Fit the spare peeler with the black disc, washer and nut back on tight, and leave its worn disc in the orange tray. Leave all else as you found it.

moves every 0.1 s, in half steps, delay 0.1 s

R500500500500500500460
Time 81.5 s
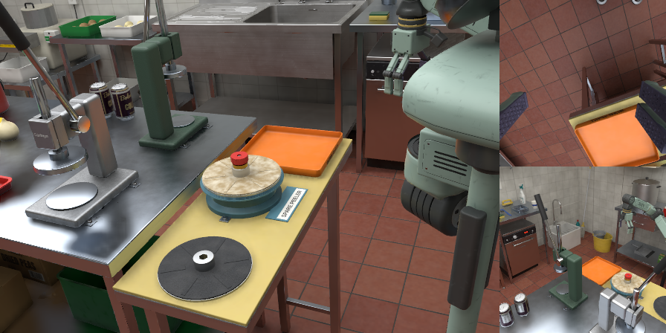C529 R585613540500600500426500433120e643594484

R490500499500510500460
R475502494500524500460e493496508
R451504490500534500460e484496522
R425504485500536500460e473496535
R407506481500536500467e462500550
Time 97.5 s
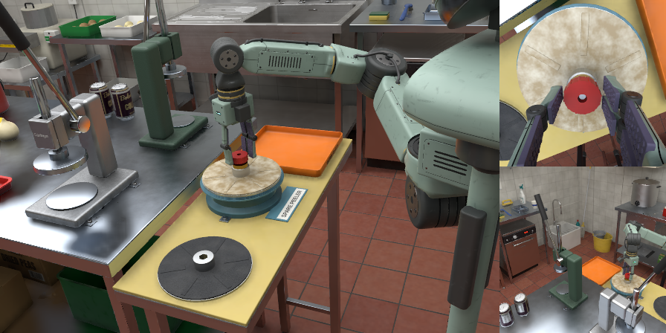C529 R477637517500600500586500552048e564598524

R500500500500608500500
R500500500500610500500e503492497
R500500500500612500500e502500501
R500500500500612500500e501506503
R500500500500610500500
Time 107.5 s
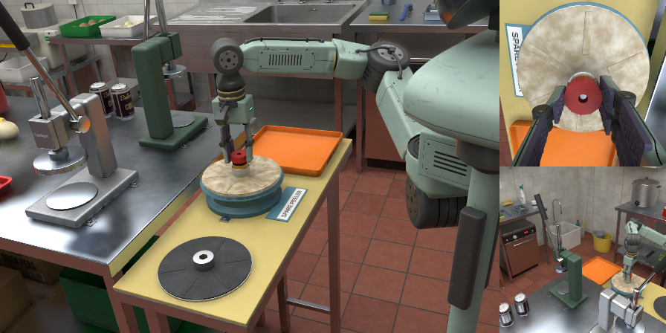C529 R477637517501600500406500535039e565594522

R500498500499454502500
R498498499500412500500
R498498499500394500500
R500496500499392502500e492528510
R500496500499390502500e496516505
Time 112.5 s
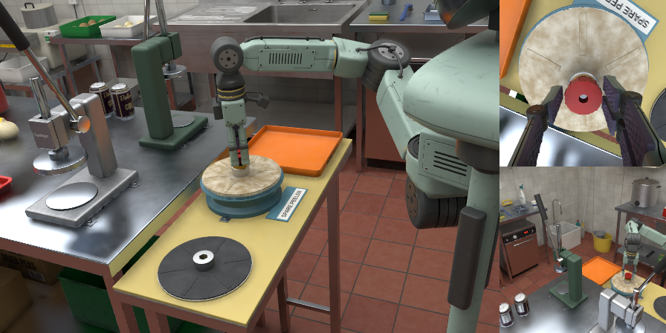C529 R477637517500600500508500400048e565593522

R500500500500610500500
R500502500500608500500e502500501
R500500500500608500500
R500500500500608500500e499504502
R500500500500608500500e501506503
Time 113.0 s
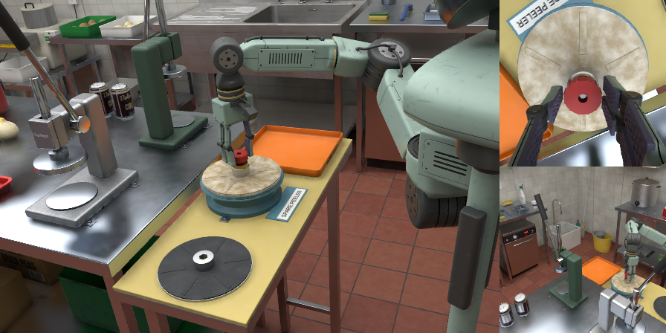C529 R477637517500600500413500451048e566592522

R500500500500608500500
R500500500500608500500e502500501
R500500500500610500500e501504503
R500502500500610500500e499508504
R500500500500608500500
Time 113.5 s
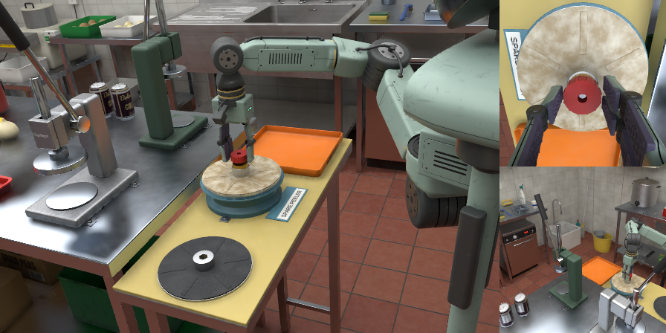C529 R477637517500600500413500550048e565592522

R500500500500602500500
R500500500500564500500
hold
R500500500500502500500
R500500500500500500481
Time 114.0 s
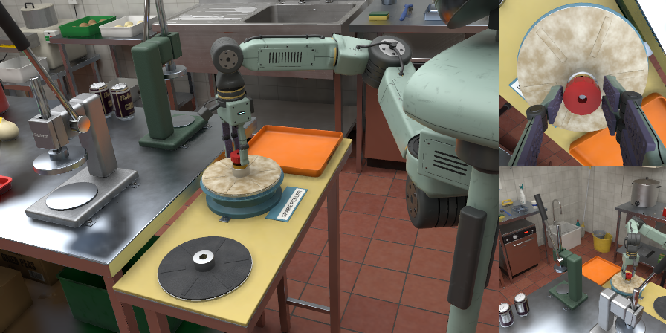C529 R477637517500600500456500590048e566590521

hold
hold
hold
hold
hold
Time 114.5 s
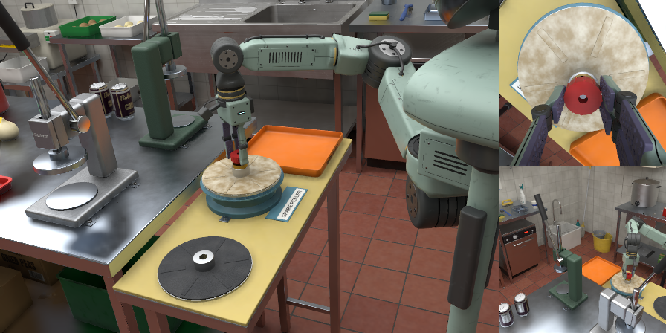C529 R477637517500600500456500590040e566590521

hold
hold
R499500502502494501500
R499500502502458501500e501510504
R499498502500416500500
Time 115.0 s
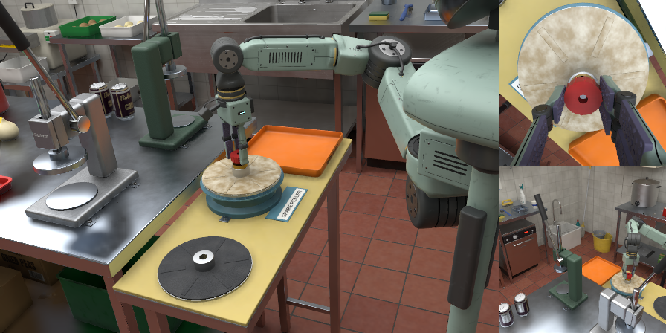C529 R477637517500600500451500587039e566590521

R499498502500398500500e494530513
R499496502499394502500
R499496502499396502500e494528511
R499496502499394502500
R499494502499396502500e493526508
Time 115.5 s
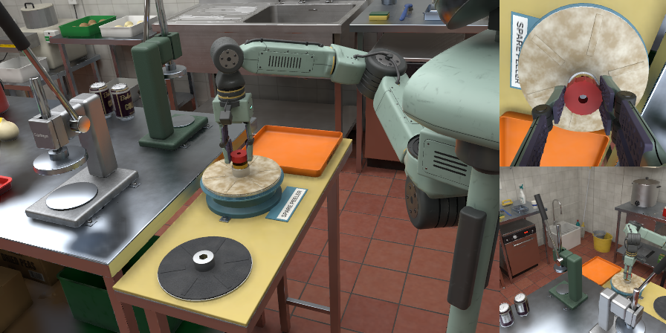C529 R477637517500600500401500510039e564598524

R499494502500396500500e494514504
R500494500501396503500e503494499
R500494500499396502500
R500494500500394500500e500500500
R500494500499396502500e503490497
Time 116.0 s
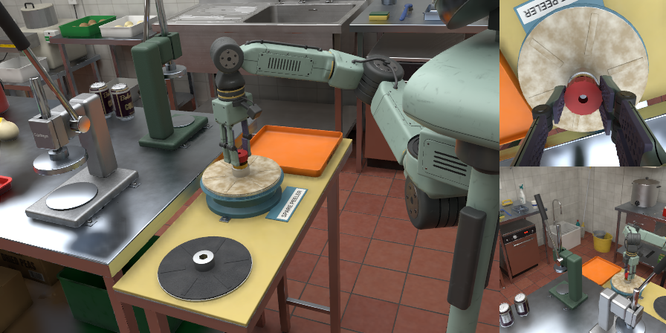C529 R477637517501600500436500423039e563602525

R500494500499396502500
R500494500499398502500e503494499
R500494500499396502500e503490497
R500494500500394500500e500500500
R500494500500396500500e501496498
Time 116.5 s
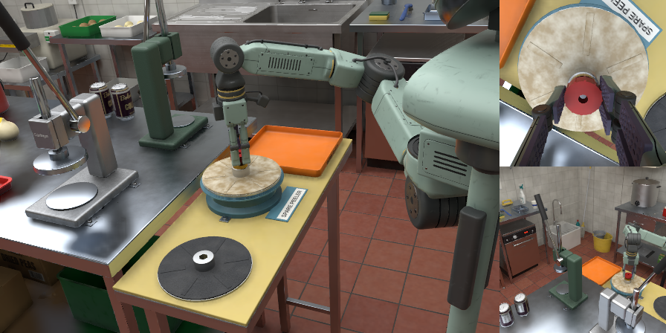C529 R477637517500600500528500404039e563601525

R500494500500396500500e500498500
R500494500500398500500e497506501
R500494500500398500500e501494498
R502494501500396500500e498498499
R502494501500396500500e500498500
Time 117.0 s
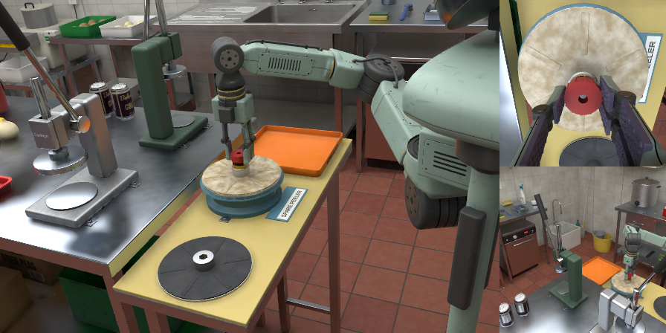C529 R477637517500600500595500470039e563601525

R502494501500396500500e499492497
R502494501500398500500e496502501
R499494502500396500500e499492497
R500500500501402498500e499494497
R502500501501438498500
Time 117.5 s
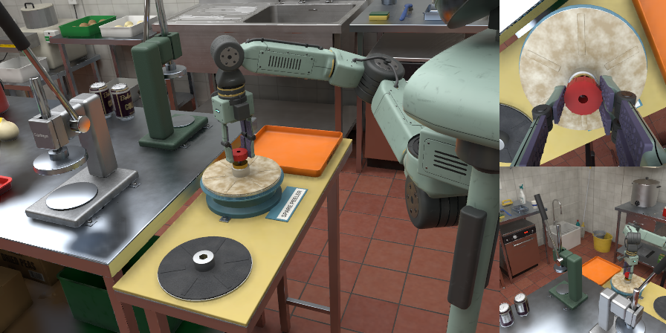C529 R477636517500600500578500563039e563601525

R500502500500480500500
hold
hold
R502486501
R501474496
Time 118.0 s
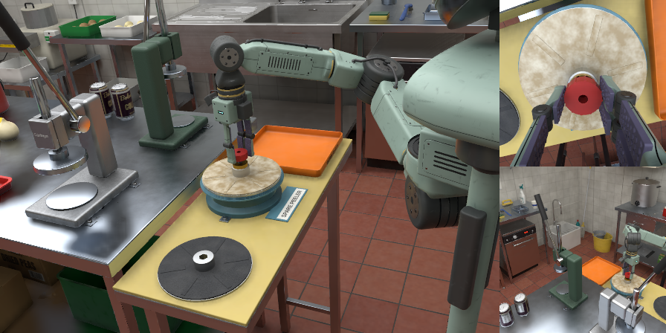C529 R477636517500600500566500575039e563602525

R508466477e503478492
R515468450e507474492
R522478423e511478493
R526490403e506484494
R529498396e506484494
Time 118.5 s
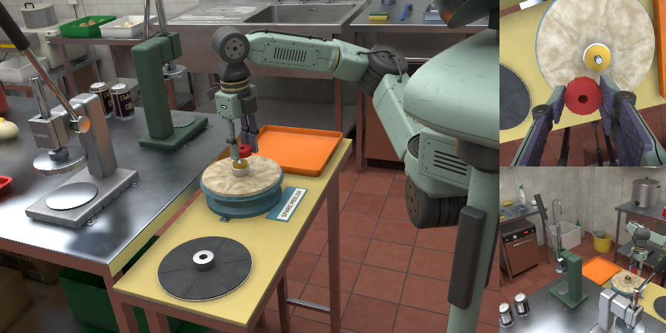C529 R481629504500600501566500575039e564596524

R530500398e503484492
R531502396e496484492
R529508396e492484493
R527524401e487488494
R528544406e485494495
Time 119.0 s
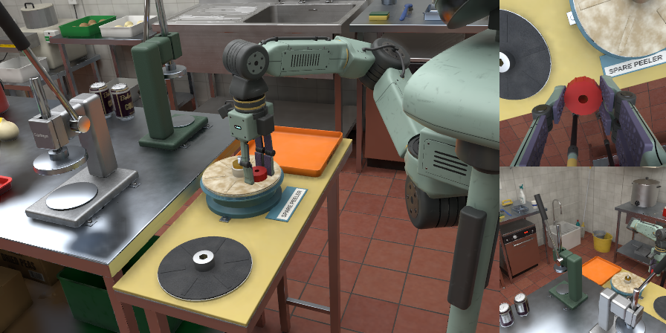C529 R489630476500600501566499575039e564592521

R522564421e477510501
R517580438e465546516
R512590458e466560520
R507594473e478548516
R505580485e488534511
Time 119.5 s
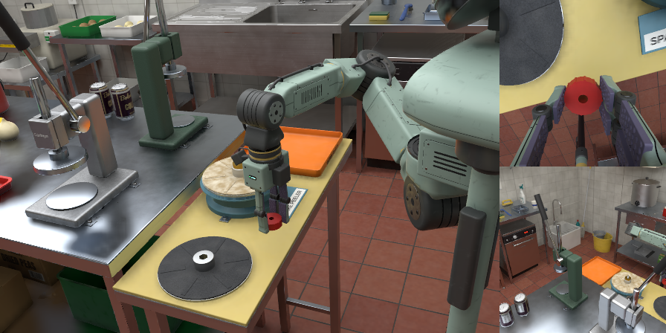C529 R494650459500600500566500575039e557598523

R503562492e493526508
R501540498e498516506
R500528500500500500510e501510504
R500512500500500500509
hold
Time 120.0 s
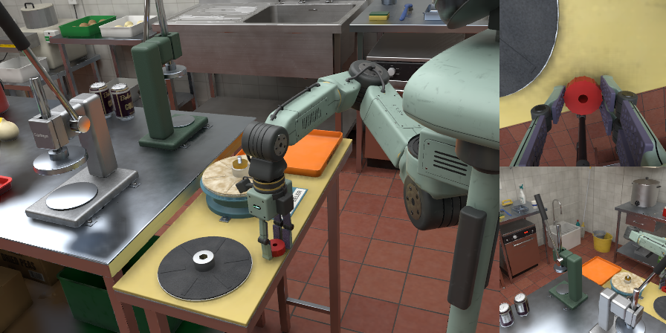C529 R494664458500600500566500575044e555604525

hold
hold
hold
R500478500
R499454502500500500503
R498428506e509472492
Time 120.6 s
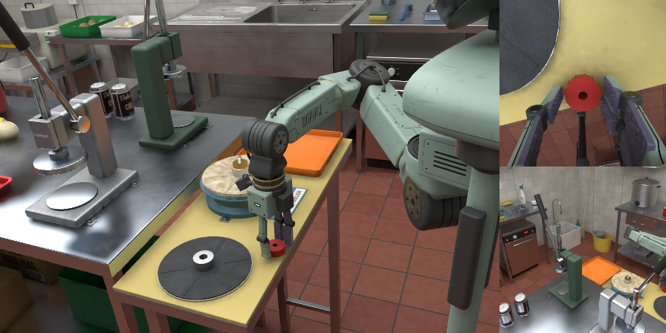C529 R494660458500600500566500575049e555604525

R496408511e512464489
R490402528e516466491
R487406546e519476494
R481422568e522488499
R476444585e518498502
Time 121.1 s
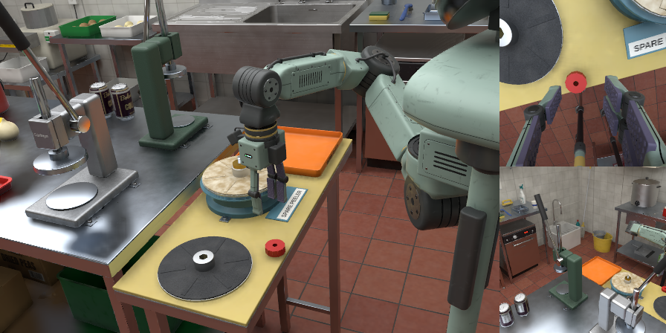C529 R492636465500600500566500575052e559596523

R471464598e517506506
R470482602e512516508
R469494605e508520509
R468500607e512500502
R470502606e514484496
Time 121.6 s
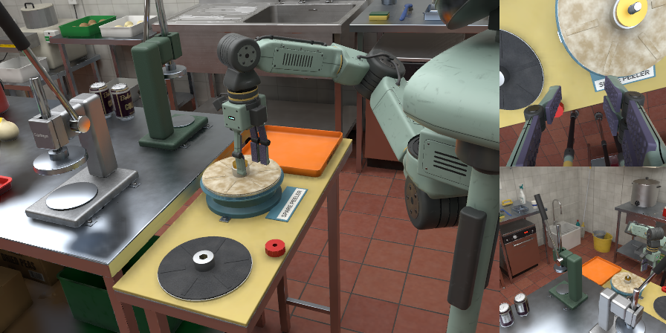C529 R484629492500600499566500575052e562598524

R472502602e505492497
R474510588e497506501
R478518573
R486520542
R494518519
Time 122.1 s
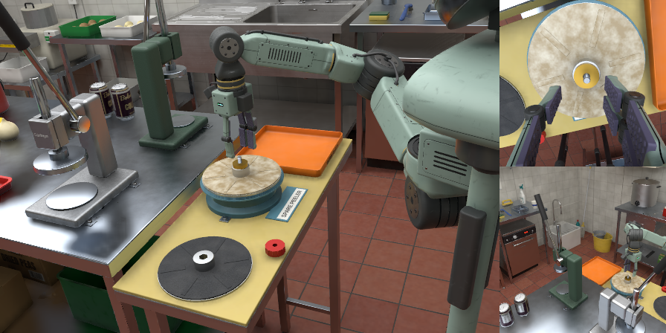C529 R477631515501600499566500575052e563598524

R497512508
hold
hold
hold
R500518500500500500495
R500534500
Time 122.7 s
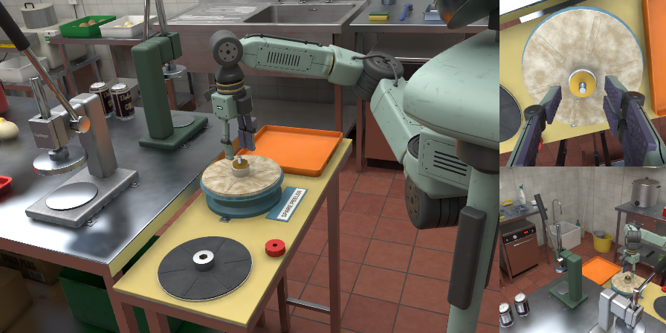C529 R477633517500600500566500575052e562600525

R500536500
R500528500e505510504
R501516498e506504502
Re504498499
R500500500
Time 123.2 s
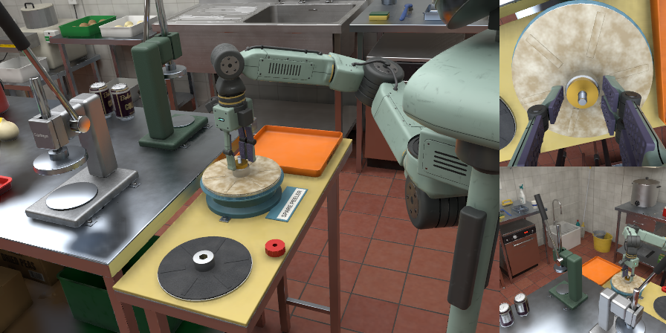C529 R477641517500600500566500575047e563603526

R500500500500500500476
hold
hold
hold
hold
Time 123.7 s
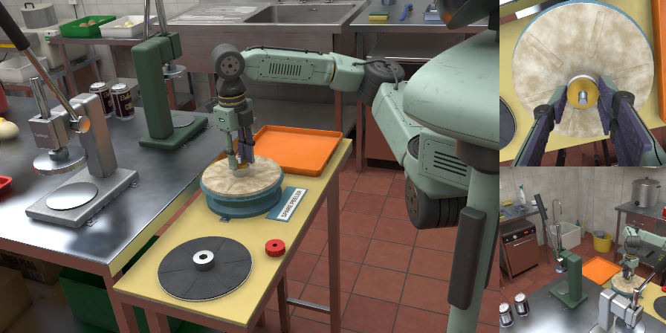C529 R477641517500600500566500575036e564603526

hold
hold
hold
hold
hold
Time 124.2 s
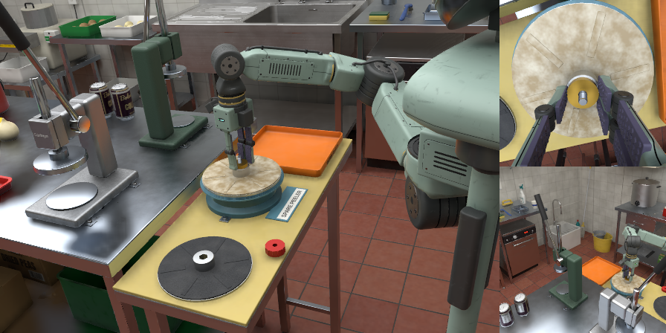C529 R477641517500600500566500575035e564603526

R500490500
R499478502
R500464500
R501456496
R505458479
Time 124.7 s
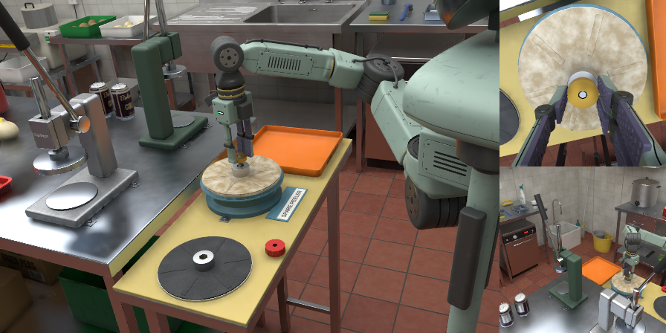C529 R477635517500600500566500575035e563602525

R510466457e503474491
R515478431e507476492
R519490413e506486496
R521506406e503490497
R521518406e501494498
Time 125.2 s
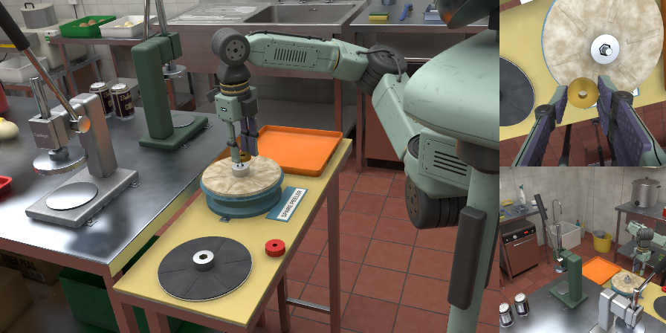C529 R481629500500600501566499575035e563596523

R519534412e498500499
R519550420e495508503
R515566437e494518506
R511580449e492526510
R507584467e492534512
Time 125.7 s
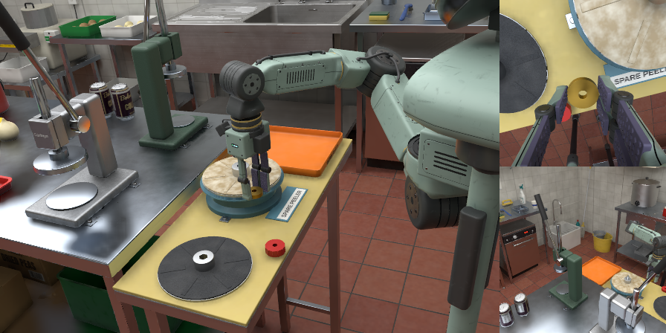C529 R486642479500600501566499575035e563596523

R505582480e494534511
R502572488e497530509
R500554494e497524508
R501538498e500518506
R500526500500500500510e501512504
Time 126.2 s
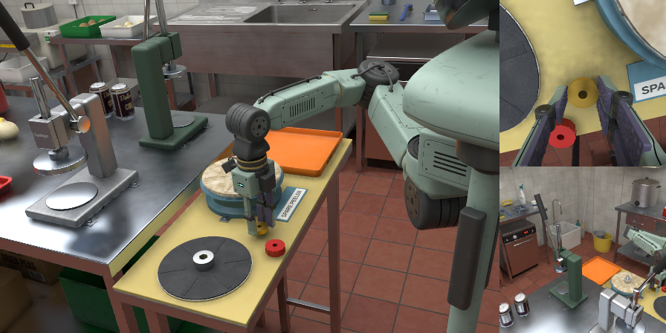C529 R486661475500600500566500575035e561604526

R499512502500500500509
R500504500
hold
hold
hold
R500478500
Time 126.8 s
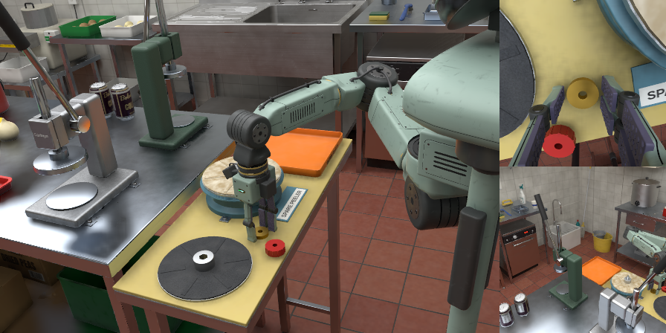C529 R487664475500600500566500575044e561606526

R499454502500500500515
R501430504e505468491
R497414509e506458487
R495406521e506460487
R492410535e508470490
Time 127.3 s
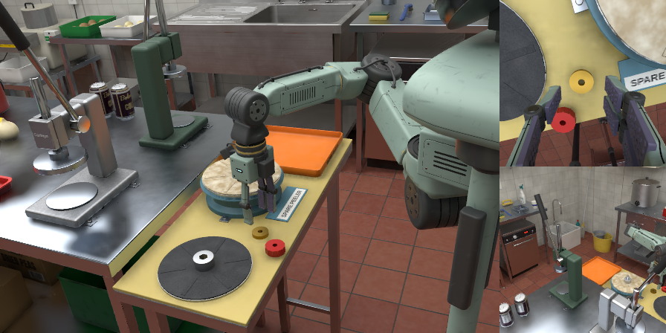C529 R486649476500600500566500575056e562600525

R487422557e509478492
R483438575e508488496
R481458588e506498500
R479478594e503506503
R478494596e499510504
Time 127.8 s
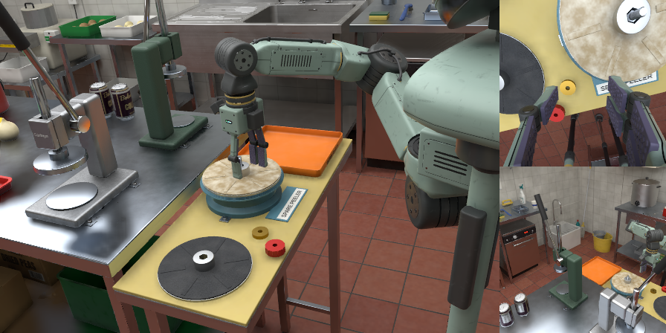C529 R483630492500600499566500575059e564595523

R479502592e496514505
R483510576e496514505
R486516561e497510503
R492520537e499512504
R495518520
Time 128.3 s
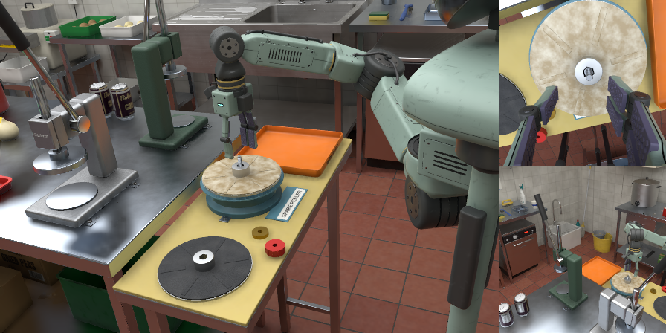C529 R478631514500600499566500575059e562598524

R497512508
hold
hold
hold
R500514500500500500495
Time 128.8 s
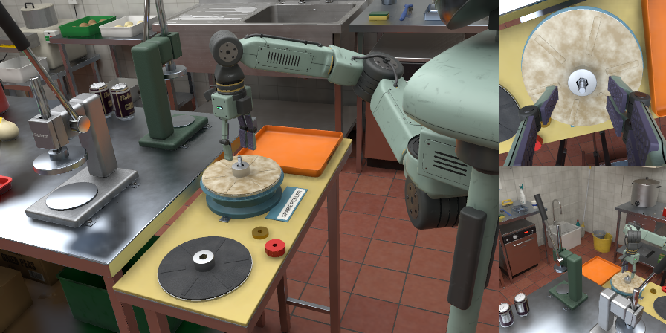C529 R477633517500600500566500575059e562600525

R501532498
R501548498
R500552500e510522508
R500542500e509514505
R500526500
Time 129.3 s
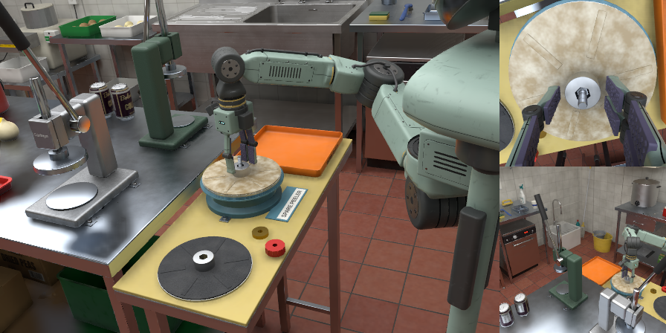C529 R477644517500600500566500575054e564605526

hold
R500502500
R500500500500500500474
hold
hold
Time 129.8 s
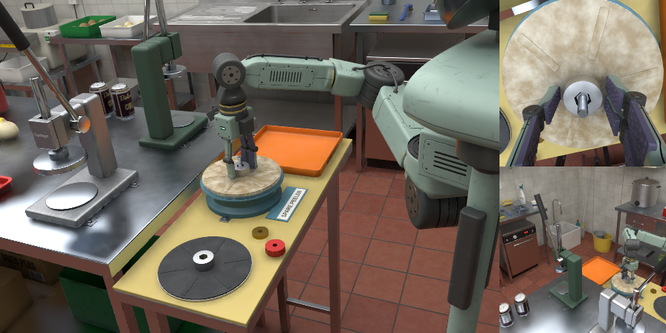C529 R477646517500600500566500575054e564606527

hold
hold
hold
hold
hold
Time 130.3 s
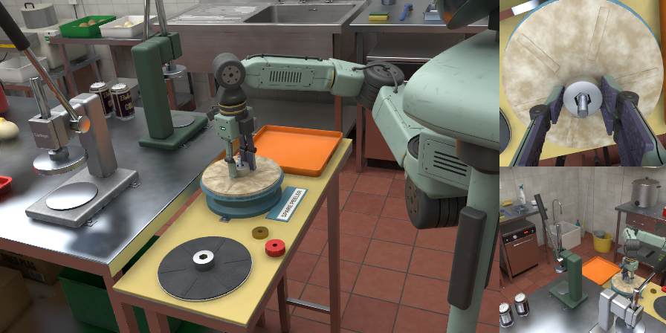C529 R477646517500600500566500575043e564606527

hold
hold
R500488500
R500474500
R500454500
R500442500
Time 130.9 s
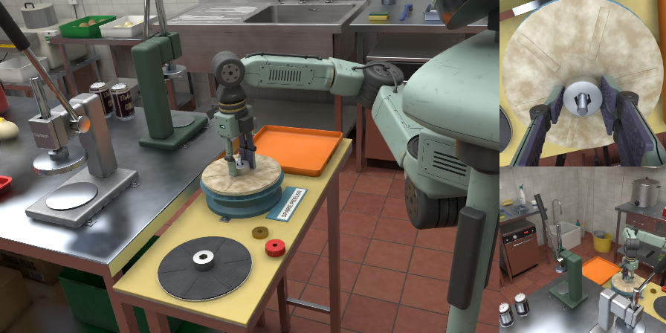C529 R477644517501600500566500575043e564605527

R500434500e496466488
R503434503e498464487
R516444522e511474491
R531456546e524486498
R546474570e539498503
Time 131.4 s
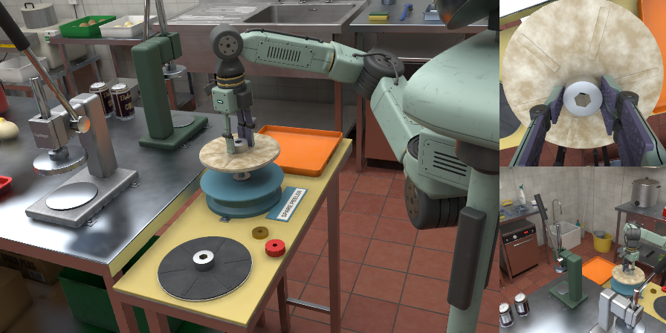C529 R478629519500600500566500575043e563598524

R555486586e545506505
R560494592500502500500e549510504
R560500592e546510503
R560508592502502501500e541512503
R557514589e539502498
